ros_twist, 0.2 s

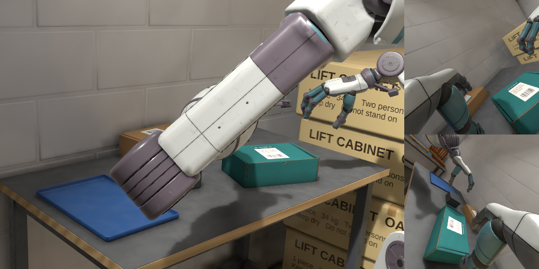R 616 -91 197, 33 22 -92, 22 93 30, 81, tips 21 7 153, 30 109 155, 6 109 155. L 548 238 202, 50 -2 -87, -87 4 -50, 99, tips 21 2 153, 30 -118 155, 5 -118 155. Base. Camera -783 747 571, 92 -29 -27, -29 -96 6

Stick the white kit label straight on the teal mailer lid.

right_twist: {linear: {x: 0.000, y: 0.000, z: 0.000}, angular: {x: 0.00, y: 0.00, z: 0.00}}
right_gripper: {position: 0.098}
right_thumb: {thumb_x: 0.000, thumb_y: -0.025, thumb_z: 0.000}
right_index: {index_x: 0.000, index_y: 0.023, index_z: 0.000}
right_middle: {middle_x: 0.000, middle_y: 0.025, middle_z: 0.000}
left_twist: {linear: {x: 0.000, y: 0.000, z: 0.000}, angular: {x: 0.00, y: 0.00, z: 0.00}}
left_gripper: {position: 0.099}
left_thumb: {thumb_x: 0.000, thumb_y: 0.000, thumb_z: 0.000}
left_index: {index_x: 0.000, index_y: 0.000, index_z: 0.000}
left_middle: {middle_x: 0.000, middle_y: 0.000, middle_z: 0.000}
cmd_vel: {linear: {x: 0.000, y: 0.000}, angular: {z: 0.00}}
